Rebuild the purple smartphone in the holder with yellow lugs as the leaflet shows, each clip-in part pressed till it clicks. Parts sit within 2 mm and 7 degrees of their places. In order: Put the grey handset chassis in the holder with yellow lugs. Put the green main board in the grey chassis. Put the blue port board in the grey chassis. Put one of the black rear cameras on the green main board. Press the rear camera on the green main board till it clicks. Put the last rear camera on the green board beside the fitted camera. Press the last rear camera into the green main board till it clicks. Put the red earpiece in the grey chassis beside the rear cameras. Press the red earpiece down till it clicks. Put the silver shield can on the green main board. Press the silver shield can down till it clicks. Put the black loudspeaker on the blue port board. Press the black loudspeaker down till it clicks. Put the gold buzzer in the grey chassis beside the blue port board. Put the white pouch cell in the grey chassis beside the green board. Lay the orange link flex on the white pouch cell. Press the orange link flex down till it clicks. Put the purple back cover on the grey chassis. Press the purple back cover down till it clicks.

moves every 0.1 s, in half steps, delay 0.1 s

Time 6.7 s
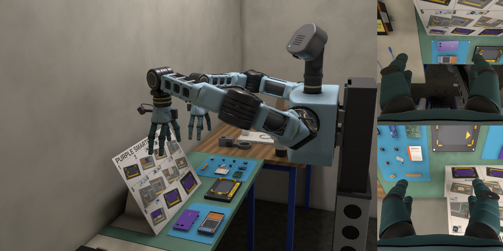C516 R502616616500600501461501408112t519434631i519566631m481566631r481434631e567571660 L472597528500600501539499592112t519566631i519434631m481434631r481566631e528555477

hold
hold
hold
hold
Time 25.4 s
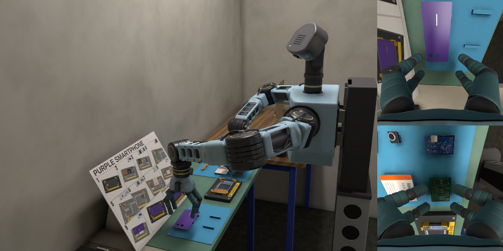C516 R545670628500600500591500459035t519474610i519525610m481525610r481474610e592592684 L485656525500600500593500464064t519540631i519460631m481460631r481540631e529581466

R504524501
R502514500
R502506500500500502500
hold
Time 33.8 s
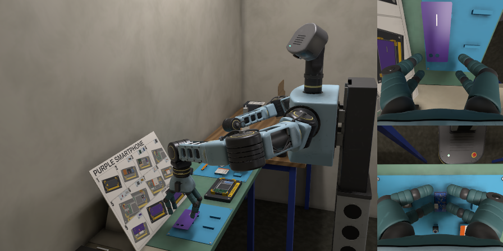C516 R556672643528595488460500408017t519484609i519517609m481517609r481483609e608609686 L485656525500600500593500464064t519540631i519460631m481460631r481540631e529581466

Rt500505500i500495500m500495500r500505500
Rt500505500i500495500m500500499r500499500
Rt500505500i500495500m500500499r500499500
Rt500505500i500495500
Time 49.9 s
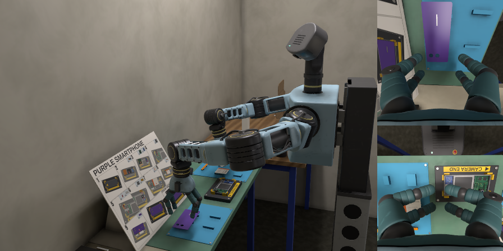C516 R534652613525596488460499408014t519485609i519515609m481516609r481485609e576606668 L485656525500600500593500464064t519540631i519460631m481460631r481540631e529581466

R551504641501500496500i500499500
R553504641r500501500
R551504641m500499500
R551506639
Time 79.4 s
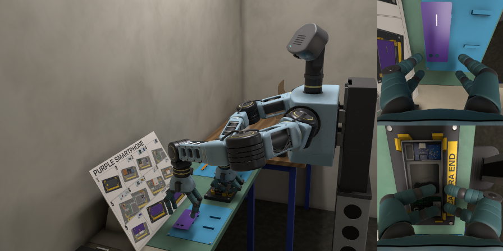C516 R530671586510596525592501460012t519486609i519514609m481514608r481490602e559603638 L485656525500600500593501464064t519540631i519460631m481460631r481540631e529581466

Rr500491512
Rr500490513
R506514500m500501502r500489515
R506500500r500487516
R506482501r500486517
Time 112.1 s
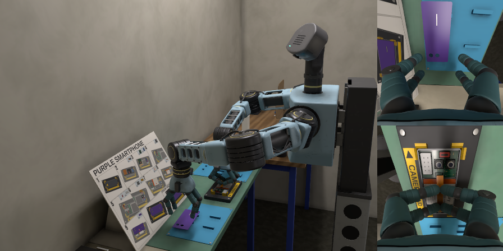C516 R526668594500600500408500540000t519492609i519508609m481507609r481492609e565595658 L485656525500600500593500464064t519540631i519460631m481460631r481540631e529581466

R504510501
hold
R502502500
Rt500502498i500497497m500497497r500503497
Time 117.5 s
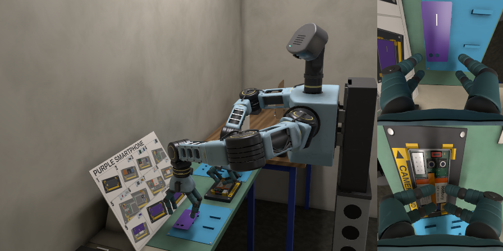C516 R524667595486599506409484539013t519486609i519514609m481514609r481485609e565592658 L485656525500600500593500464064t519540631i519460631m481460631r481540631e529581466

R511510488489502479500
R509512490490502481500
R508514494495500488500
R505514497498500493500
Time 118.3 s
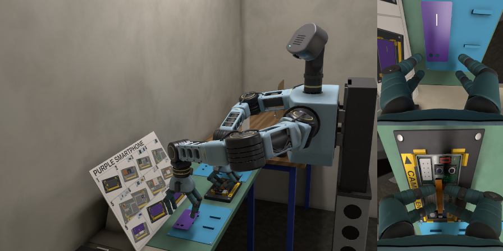C516 R526670593500600500409500540013t519486609i519514609m481514609r481485609e564596656 L485656525500600500593500464064t519540631i519460631m481460631r481540631e529581466

R502500500
Rt500505500i500495500m500495500r500505500
Rt500503500i500495500m500495500r500505500
Rt500500499i500495500m500495500r500505500
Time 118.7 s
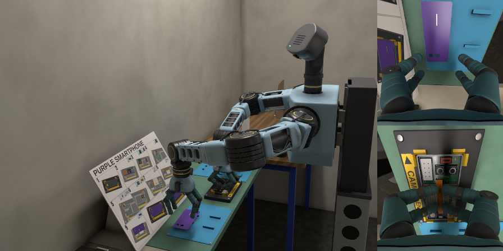C516 R526670593500600500409500540003t519491609i519510609m481510609r481490609e564596656 L485656525500600500593500464064t519540631i519460631m481460631r481540631e529581466

Rt500499500i500495500m500497500r500505500
Rt500502499i500499499m500498498r500502498
Rt500504498i500497497m500496496r500504496
Rt500506496i500495495m500494494r500506494
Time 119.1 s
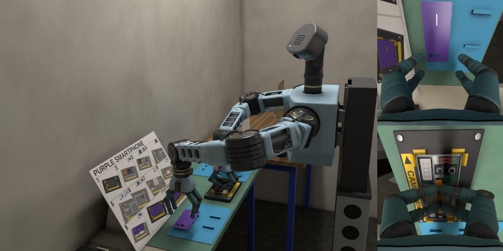C516 R526670593500600500409500540000t519491609i519507609m481508610r481492610e564596656 L485656525500600500593500464064t519540631i519460631m481460631r481540631e529581466

Rm500494495
hold
Ri500495496
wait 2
R502500500500502500500
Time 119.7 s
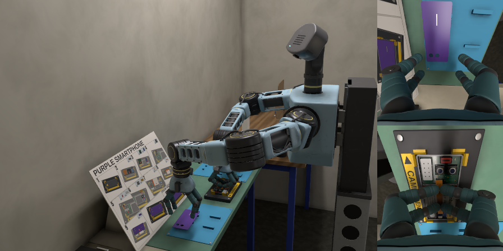C516 R526670593500600500408500540000t519491609i519507609m481508609r481492609e564596656 L484656525500600500593500464064t519540631i519460631m481460631r481540631e529581466

R501500502500504500500
R500500502500506500500
R500500502500506500500
hold
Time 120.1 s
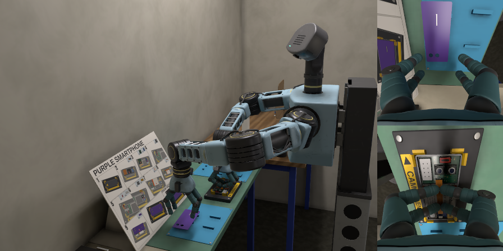C516 R526671593500600500409500542000t519491609i519507609m481508609r481492609e564596656 L485656525500600500593500464064t519540631i519460631m481460631r481540631e529581466

hold
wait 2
Rt500503497i500496496m500495496r500505496
Rt500500499i500500498m500499498r500500498
Rt500496500i500505500m500504500r500496500
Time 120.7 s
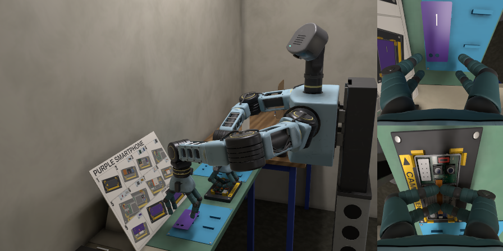C516 R525671593500600500410500543000t519491609i519507609m481508609r481492609e564597656 L485656525500600500593500464064t519540631i519460631m481460631r481540631e529581466

Rt500495500i500507501m500506500r500494500
Rt500495500m500506501r500493500
Rt500496501
Rr500496501
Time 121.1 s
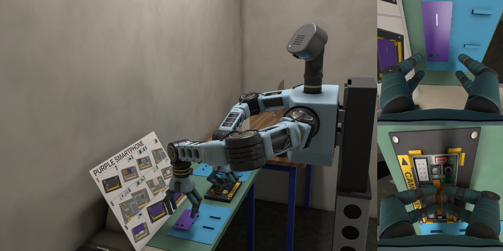C516 R525671593500600500410500543009t519487608i519512609m481513608r481488609e564597656 L484656525500600500593500464064t519540631i519460631m481460631r481540631e529581466

Rt500500501r500499500
Rt500501500r500501500
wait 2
R502496500501500502500
R500492502504498507500
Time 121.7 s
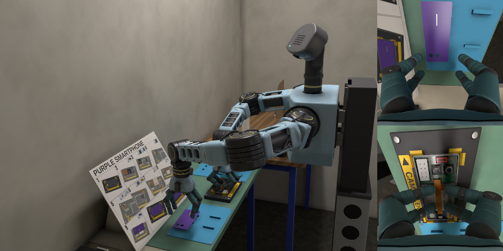C516 R525671593500600500410500543012t519486609i519514609m481514609r481486609e564597656 L484656525500600500593500464064t519540631i519460631m481460631r481540631e529581466

R496490501507496514500
R493492502509494521500
R493494502509494521500
R493496502509494521500
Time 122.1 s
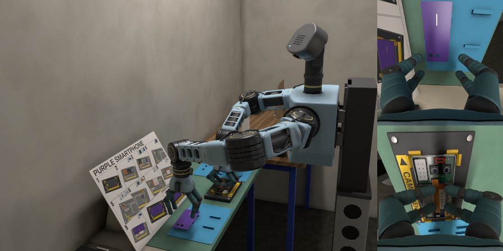C516 R524669593491600504409490541012t519486609i519514609m481514609r481486609e564595656 L485656525500600500593500464064t519540631i519460631m481460631r481540631e529581466

R496498501506496516500
R498498501505496512500
R500502500
R502506500
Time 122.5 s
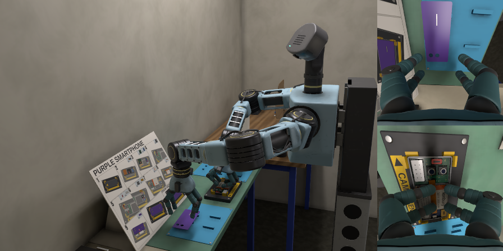C516 R522669593482598507410480538012t519486609i519514609m481514609r481486609e564594656 L485656525500600500593500464064t519540631i519460631m481460631r481540631e529581466

R504514501
R506518501
R506524501
R504526501t500498502r500498502
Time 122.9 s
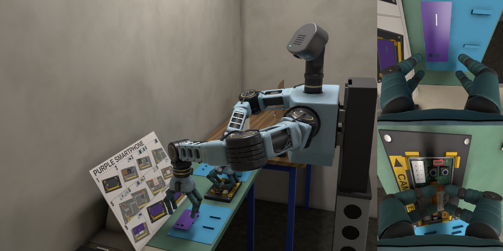C516 R523670593481598508410480537010t519488607i519514609m481514609r481488606e564594656 L485656525500600500593501464064t519540631i519460631m481460631r481540631e529581466

R501524502r500497504
Rt500495505r500495506
Rt500494506r500494507
R499522504t500492507r500493508
Rr500492508
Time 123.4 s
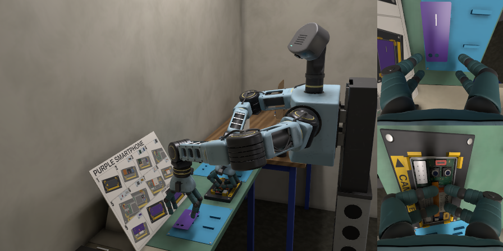C516 R523671593481598507409480537008t519490605i519514609m481514609r481490605e564595656 L485656525500600500593501464064t519540631i519460631m481460631r481540631e529581466

Rt500491508r500491509 Li500499500
Rt500490509r500490510 Lt500504501i500496501m500496501r500504501
Rt500489509r500489511 Lt500512502i500487502m500487502r500513502
Rt500488510r500488511 Lt500520501i500479501m500479501r500521501
Rt501487510r500487511 Lt500521499i500478499m500478499r500522499
Rt501486511r500486512
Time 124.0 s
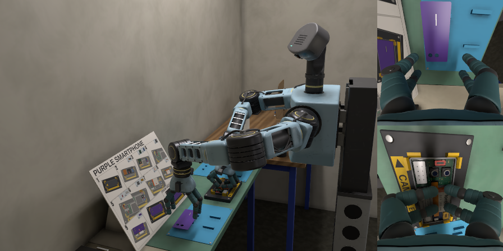C516 R523671593482598507409480537008t517490606i519514609m481514609r481489606e564595656 L485656525499600500593501464086t519552633i519449633m481450633r481551633e529581466

Rt501486511r500486512
Rt500485511r500485512
Rt500485510r500484512
R503524503t500484510 L499500504t500495500i500505500m500505500r500494500
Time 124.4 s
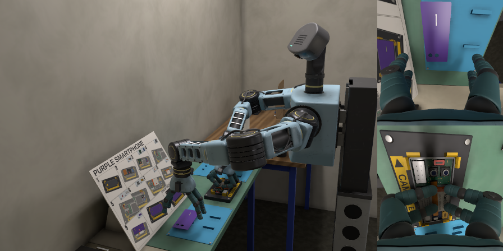C516 R523670593482598507409480538010t519488607i519514609m481514609r481488607e563594656 L485656525499600500593501464112t519565631i519435631m481435631r481565631e529581466

R503514503t500484510r500483512 L501506511t500488500i500512500m500512500r500488500
R505496505t500484510 L505514522t500488500
R509468513t500484509 L509524537t500489500i500511500m500511500r500489500
R518442525500500498500r500485509 L512534549t500489500i500510500m500510500r500489500e467492539
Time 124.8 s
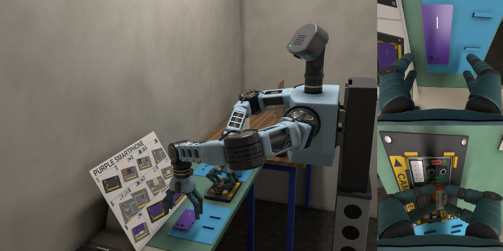C516 R522669593482598507409481538015t519483612i519514609m481514609r481484612e564594656 L485658527500600500593500464093t519554631i519445632m481445632r481555632e528581467

R533430556497500495500t500495502r500490505 L514538549500500500500t500489494i500511497m500511497r500489497e467496539
R546430586496500491500t500510494r500507494 L512538540t500489489i500510493m500510493r500490492e469498540
R557444608495500488500t500513492r500512491 L508534525t500491489i500513486m500513486r500487486e479508528
R561454617495500486500r500512491 L505526514t500494492i500506491m500506491r500494491e487504517
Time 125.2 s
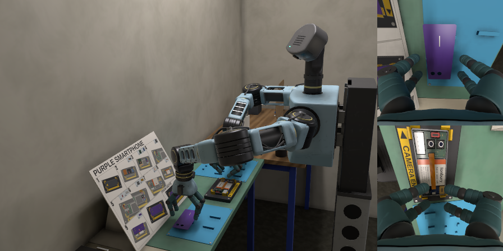C516 R528658604485599506409484538019t519478614i519514609m481514609r481476616e569588665 L486665535500600500593500464066t519540624i519458628m481458628r481542627e523580473

R560460621495500486500t500505497r500507495 Lt500495495i500505492m500505492r500495492e494506509
R560464621495500486500 Lt500499499i500501500m500501500r500499500
R559464616497500487500 Lt500497499i500506499m500506499r500494499
R555468607497500487500 L502500500t500500499i500501500m500501500r500499500
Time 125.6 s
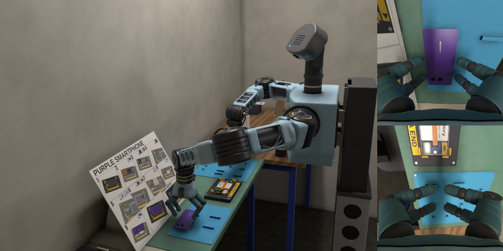C516 R538651624492600502408492538012t519486609i519514609m481514609r481485610e586584681 L487667536500600500593500464055t519535618i519464620m481464620r481536619e521581475

R547472590497500489500 Lt500497499i500505498m500505498r500495498
R539478574499500489500 Lt500495498i500507497m500507497r500493497
R528484553 Lt500501500i500498499m500498499r500503499
R520490536500500494500 L502500499t500502500i500498499m500497499r500503499
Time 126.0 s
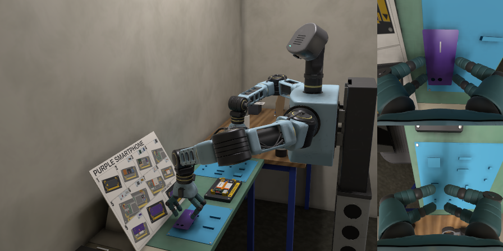C516 R546646640498600500408498538012t519486609i519514609m481514609r481486609e603582689 L487667536500600500593500464045t519531617i519470618m481470618r481530618e521581475

R512494519 Li500496499m500496499
hold
hold
hold
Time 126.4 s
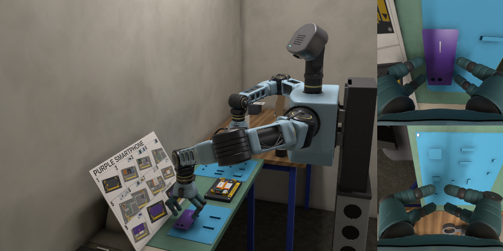C516 R548645643500600500408500538012t519486609i519514609m481514609r481486609e608582690 L487667536500600500593500464051t519533617i519466617m481466617r481534617e521581475

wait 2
L502508500
L500516500
L500520500
L500520500
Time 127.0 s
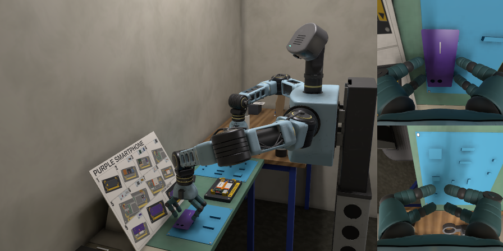C516 R548645643500600500408500538012t519486609i519514609m481514609r481486609e608582690 L487669536500600500593500464051t519533617i519466617m481466617r481534617e521582475

L502518499
L502514499
L502508499
L502504500
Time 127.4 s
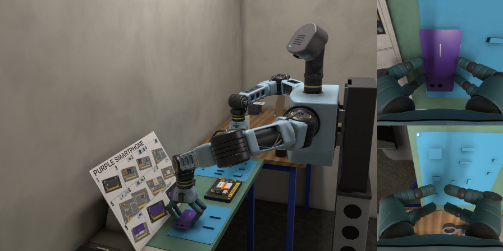C516 R548645643500600500408500538012t519486609i519514609m481514609r481486609e608582690 L486672536500600500593500464051t519534617i519466617m481466617r481534617e520583476

hold
Lt500498499i500503499m500503499r500497499
Lt500496499i500507499m500507499r500494499
hold
Li500506499m500506499
Lt500496499i500506498m500506498r500493498
Lt500496498i500506497m500506497r500493497
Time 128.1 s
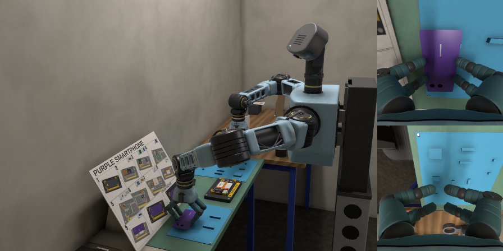C516 R548645643500600500408500538012t519486609i519514609m481514609r481486609e607582690 L487672536500600500593500464044t519531616i519470616m481470616r481531616e520583476

Lt500496498i500506497m500506497r500493497
Li500507497m500507497
L502494499
L504478501
L514462518
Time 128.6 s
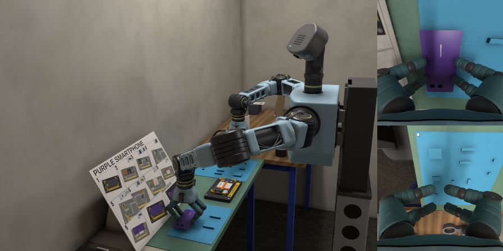C516 R548645643500600500408500538012t519486609i519514609m481514609r481486609e608582690 L487672536500600500593500464043t519530615i519471615m481471615r481530615e520583476

L535452548
L558458579498502500500
R502500500 L573470603e465478563
Re498492500 L581482618500504500500
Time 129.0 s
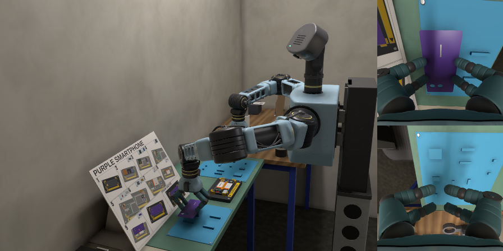C516 R548645643500600500408500538012t519486609i519514609m481514609r481486609e608582690 L493665545500600500593500464043t519530615i519471615m481471615r481530615e519581478

L587488621
L589488622500504498500
L589490622
L587490619502504499500
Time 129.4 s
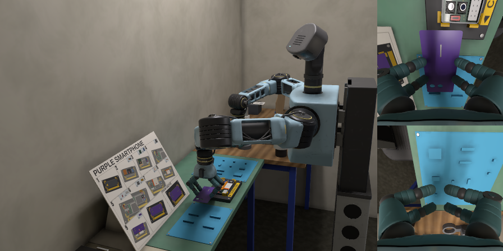C516 R548645643500600500408500538012t519486609i519514609m481514609r481486609e607581690 L507662567500600499593500462043t519530615i519471615m481471615r481530615e512577494

L584494616
L575500604
L563512586
L544520561502502500500
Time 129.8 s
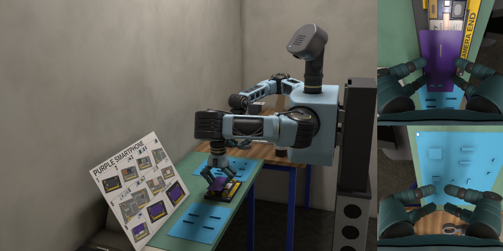C516 R548645643500600500408500538012t519486609i519514609m481514609r481486609e607581690 L521662586500600499592500461043t519530615i519471615m481471615r481530615e509578515

L526526536
L513522516
hold
hold
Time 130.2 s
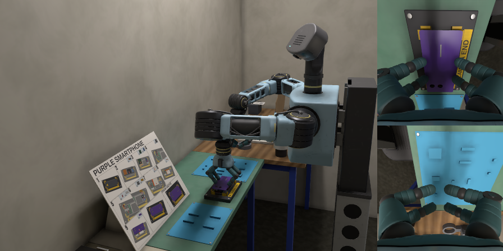C516 R548645643500600500408500538012t519486609i519514609m481514609r481486609e607581690 L526666593500600499592500460043t519530615i519471615m481471615r481530615e509581524

hold
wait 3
L499500496
hold
hold
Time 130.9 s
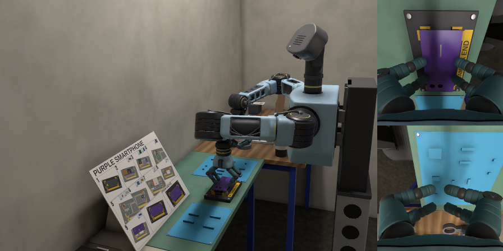C516 R548645643500600500408500538012t519486609i519514609m481514609r481486609e607581690 L525666593500600500592500460043t519530615i519471615m481471615r481530615e509581524

hold
hold
L500504498
L500510498
L502512499
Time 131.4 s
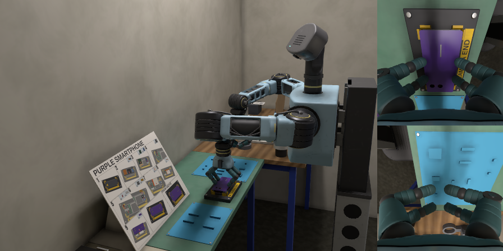C516 R548645643500600500408500538012t519486609i519514609m481514609r481486609e607581690 L525667593500600500592500460043t519530615i519471615m481471615r481530615e509582524

L502510499
hold
Lt500497499i500505498m500505498r500494498
Lt500499500i500502500m500502500r500498500
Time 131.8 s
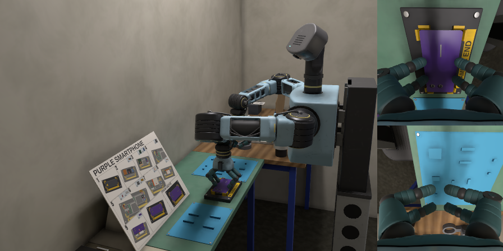C516 R548645643500600500408500538012t519486609i519514609m481514609r481486609e607581690 L525668593500600500592500460043t519530615i519471615m481471615r481530615e509583525

Lt500502501i500498501m500498501r500502501
Lt500504503i500496503m500496503r500504503
hold
Li500497502r500503502
hold
Lr500502501
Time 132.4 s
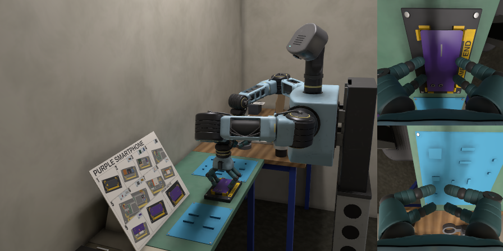C516 R548645643500600500408500538012t519486609i519514609m481514609r481486609e607581690 L525668593500600500592500460049t519532617i519468618m481467618r481532617e509582525

Lt500502501r500503501
Lt500503501
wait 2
L501498496r500503502
L501492496r500504502
hold
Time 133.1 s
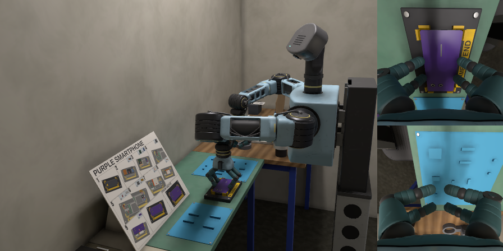C516 R548645643500600500408500538012t519486609i519514609m481514609r481486609e607581690 L525668593500600500592500460051t519535618i519468618m481467618r481533618e509582525

Lt500499500r500501500
Li500499500m500499500
Lt500493494i500505494m500505494r500493494
hold
Lr500494495
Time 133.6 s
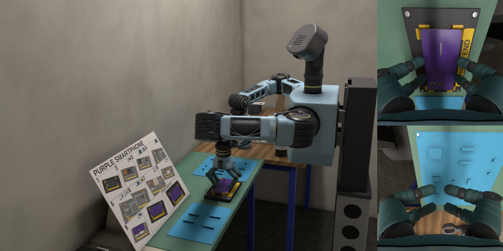C516 R548645643500600500408500538012t519486609i519514609m481514609r481486609e607581690 L525667593500600500592500460049t519533617i519468617m481468617r481534618e509582524

Lt500497497i500503497m500503497r500496496
Lt500498498i500502498m500502498r500497497
Lt500499500i500501500m500501500r500500499
Lt500498499i500504498m500504498r500497499
Lt500501500i500500499m500500499r500501500
Lt500498499i500503499m500503499r500497499
Lt500496498i500505498m500505498r500494497
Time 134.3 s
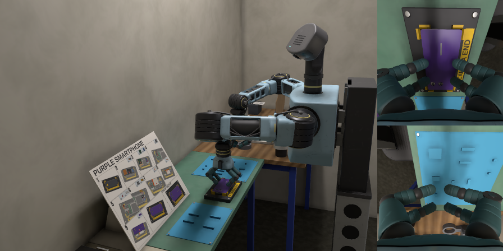C516 R548645643500600500408500538012t519486609i519514609m481514609r481486609e607581690 L525667593500600500592500460035t519526611i519475610m481475610r481526611e509582524

Lt500499499i500501499m500501499r500499499
L502502499t500501500i500498500m500498500r500502500
L502504499
L503508497
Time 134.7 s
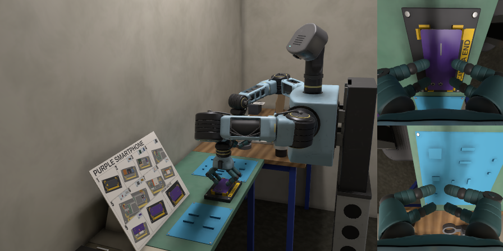C516 R548645643500600500408500538012t519486609i519514609m481514609r481486609e607581690 L525667593500600500592500460033t519525610i519476609m481476610r481525610e509582524

L503508497t500501500r500501500
L503508497
L503506497
L501506496
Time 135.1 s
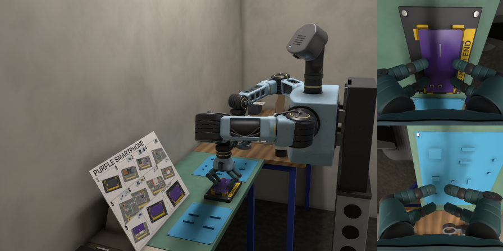C516 R548645643500600500408500538012t519486609i519514609m481514609r481486609e607581690 L526669592500600500592500460035t519526610i519475610m481474610r481526610e509583524

L500508498
L500510498
L500516498
L500520498
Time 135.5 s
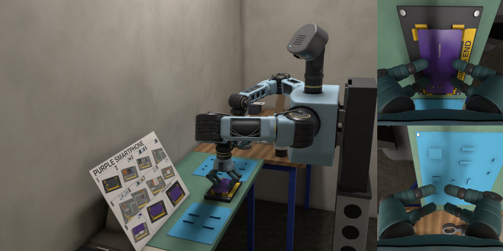C516 R548645643500600500408500538012t519486609i519514609m481514609r481486609e607581690 L526669592500600500592500460035t519525610i519475610m481474610r481526610e509583525

L500524498t500501501i500499501
L500524498r500501501
Lm500499501
hold
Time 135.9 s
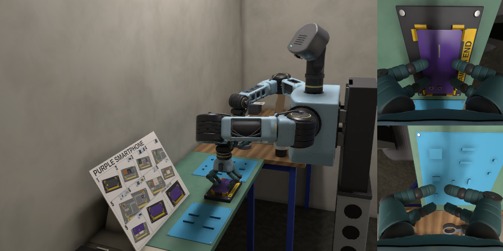C516 R548645643500600500408500538012t519486609i519514609m481514609r481486609e607581690 L526670592500600500592501460034t519525609i519475609m481475609r481525609e509584525

Lt500502502m500498502r500502502
Li500498502
L500520498
L501506496
L500484494t500505505i500495505m500495505r500505505
L499448481500500500500t500519516i500479519m500478519r500522519
L498414468t500525521i500476521m500476521r500523521
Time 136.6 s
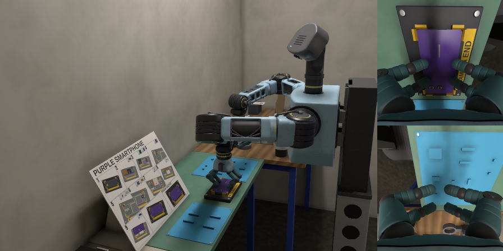C516 R548646643500600500408500538012t519486609i519514609m481514609r481486609e607581690 L526669592500600500592500460036t519526611i519474611m481474611r481526611e509583524

L502400461t500514514i500486514m500486514r500514514e501444449
L502410461t500502505i500497505m500498505r500503505e504448453
L499432471t500495500i500503500m500503500r500497500
L499454481
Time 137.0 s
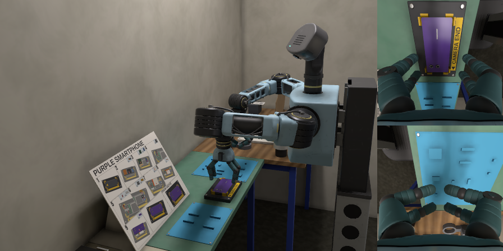C516 R548645643500600500408500538012t519486609i519514609m481514609r481486609e607581690 L525654587500600501592501460076t519546630i519454630m481454630r481546630e509575516

L499474489
hold
hold
hold
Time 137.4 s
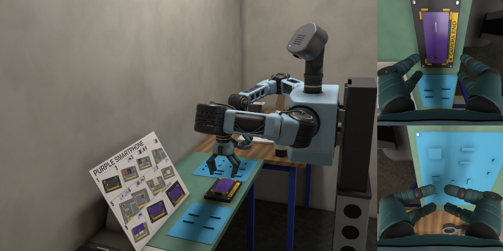C516 R548645643500600500408500538012t519486609i519514609m481514609r481486609e607581690 L525648584500600500592500460070t519543630i519457629m481457629r481543629e510572512

hold
hold
hold
hold
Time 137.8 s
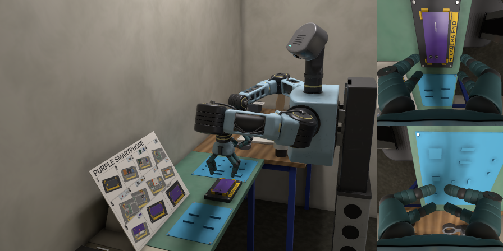C516 R548645643500600500408500538012t519486609i519514609m481514609r481486609e607581690 L525648584500600500592500460070t519543630i519457629m481457629r481543629e510572512

hold
hold
hold
hold
